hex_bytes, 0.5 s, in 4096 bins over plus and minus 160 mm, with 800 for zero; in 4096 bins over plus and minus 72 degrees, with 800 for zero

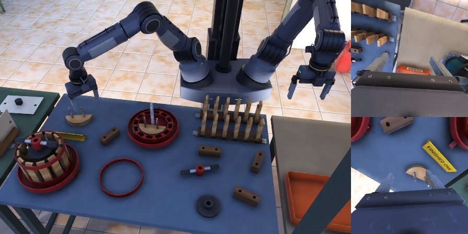R -371 810 894, 0 100 0, -81 1 -59, 84. L 486 684 805, 0 100 0, 100 0 -1, 110. Base. Camera 931, 0 70 71, 100 0 0

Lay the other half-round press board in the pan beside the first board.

5E59E18537FF7FEAEF3CA8007FB7FF800800800000800800800
